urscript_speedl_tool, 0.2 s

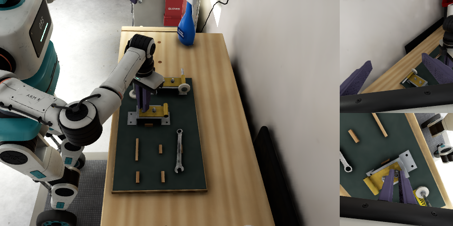R -52 779 699, 0 100 0, -82 0 57, 12. L -54 491 983, 80 34 -50, -57 15 -81, 128. Base. Camera 1747, 4 76 65, 100 -5 0

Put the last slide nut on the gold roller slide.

speedl(in_tool([0.001, 0.000, 0.028, 0.00, 0.00, 0.00]), a=5) # right
rq_move(238) # right
speedl(in_tool([0.000, 0.000, 0.000, 0.00, 0.00, 0.00]), a=5) # left
rq_move(0) # left
set_base([0.000, 0.000, 0.00])
